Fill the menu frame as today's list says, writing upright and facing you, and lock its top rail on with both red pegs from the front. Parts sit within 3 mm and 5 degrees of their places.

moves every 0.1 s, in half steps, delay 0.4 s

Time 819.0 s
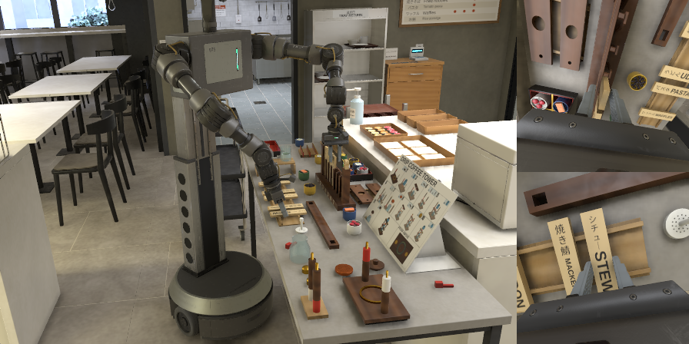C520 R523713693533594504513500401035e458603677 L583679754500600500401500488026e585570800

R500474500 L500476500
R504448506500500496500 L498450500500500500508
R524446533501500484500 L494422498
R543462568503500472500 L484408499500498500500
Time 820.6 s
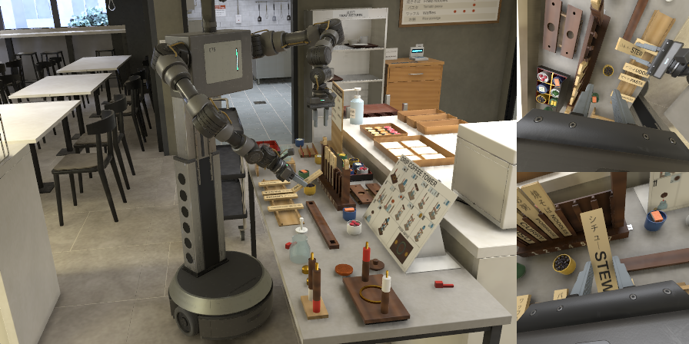C520 R547689721580559512516499401035e454609679 L564633744500600500403500475034e583540797

R528442533508494460500
R523442529508494460500
R509448524508494460500
R499450522510494460500
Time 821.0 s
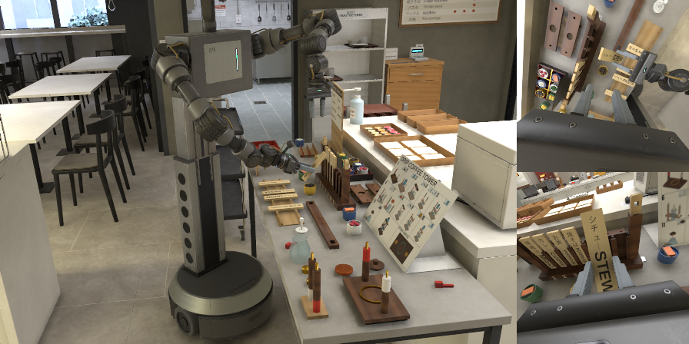C520 R556676728593533518519500402035e454614684 L561623740501600500404501471034e579531794

R489454517510494460500
R483454515512494461500 L500500500
R483458513512494463500
R489460515510494464500
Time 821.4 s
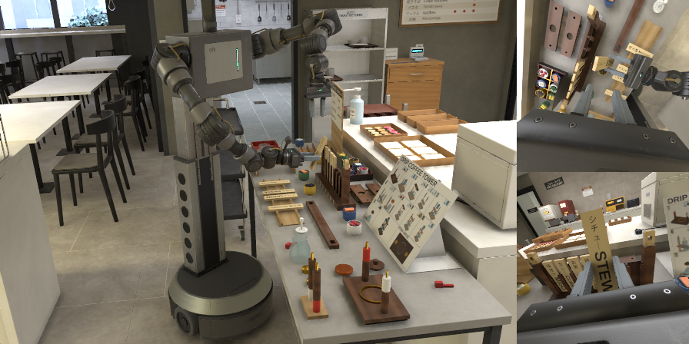C520 R561664735597505523523500403035e454621691 L561623740500600500404500471034e579531794

R509470514505496476500
R527482513
R526492509
hold
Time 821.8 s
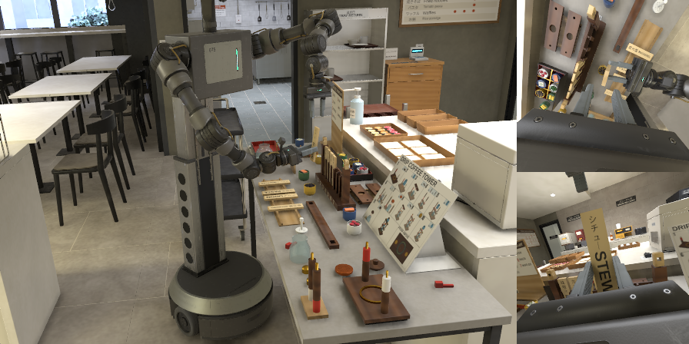C520 R558655738594477527528500404035e453629700 L561623740501600500404500471034e579531794

hold
R498500498502500500500
hold
hold
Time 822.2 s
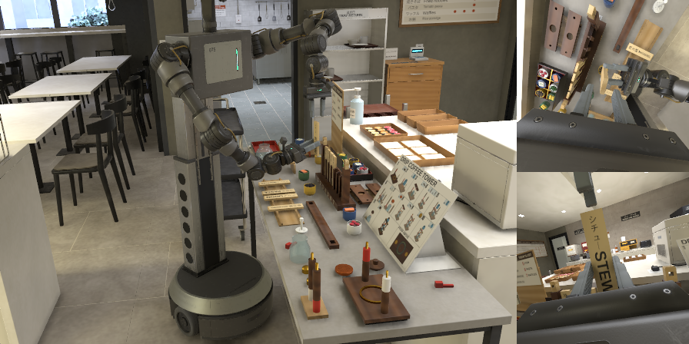C520 R562651741590467528529499404035e456631708 L561623740500600500404500471034e579531794

hold
L500526500
L500550500
L500560502502500500500
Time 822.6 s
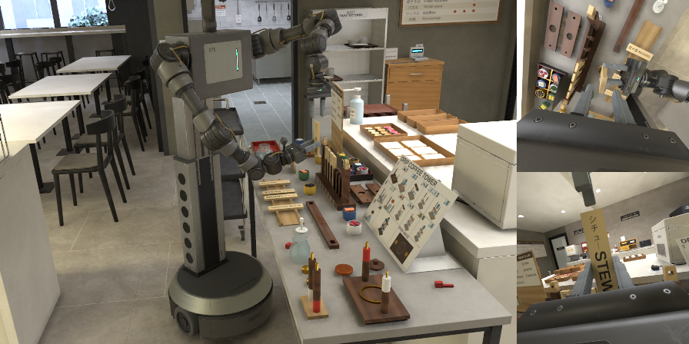C520 R562651740590467528529500404035e456631709 L561623740501600500404501471034e579531794

L500550500
L500530500
hold
hold
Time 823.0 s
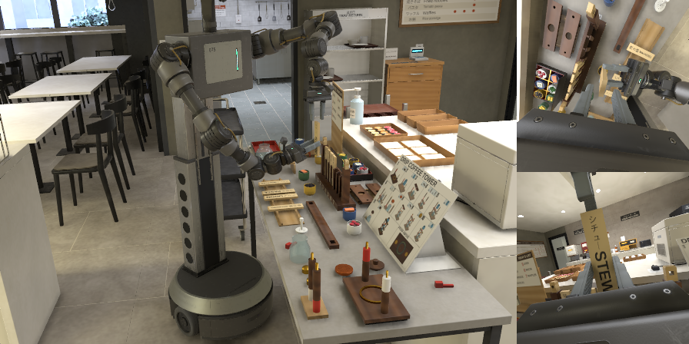C520 R562651740590467528529500404035e456631709 L561628740500600500404500471034e579535793

L498498502500500500466
hold
L500500500
hold
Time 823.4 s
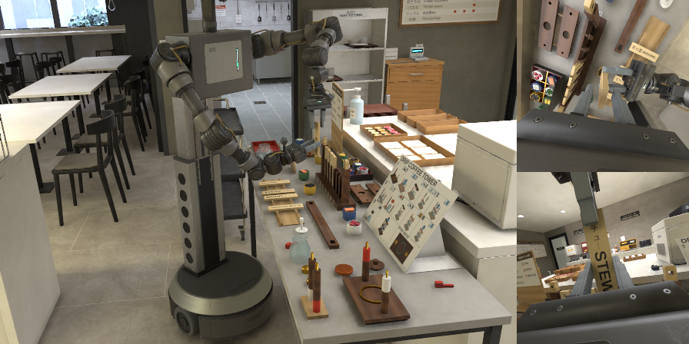C520 R562651740590467528529500404035e456631709 L561635740500600501404501471034e580539791

hold
hold
R500498502500500500513
hold
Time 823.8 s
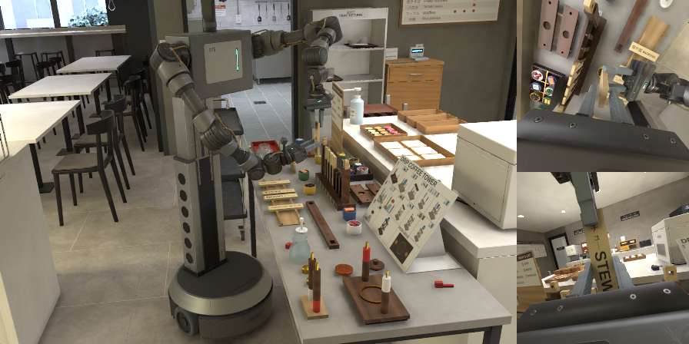C520 R562651740590467528529500404035e456631709 L561635740500600501404501471017e580539791

R500500500
hold
R496500498 L502500500
R474500493 L520500505
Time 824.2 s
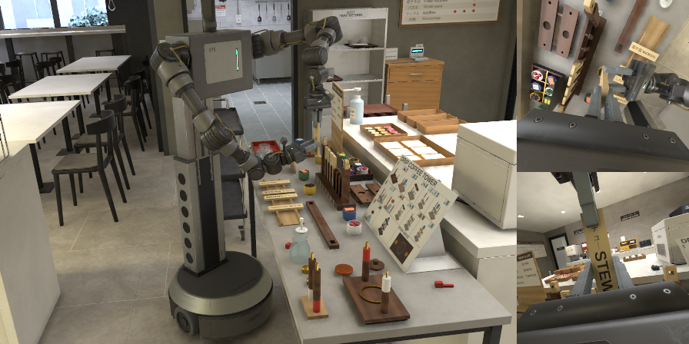C520 R562651740590467527529500404035e456631709 L561635740500600501404500471008e580539791

R455502488498500504500 L542500510500502500500
R458512490495500518500 L566502509500512500500
R478518501492502530500e492460423 L582506506500522500500
R494524508492504538500e505452436 L586514504498524500500
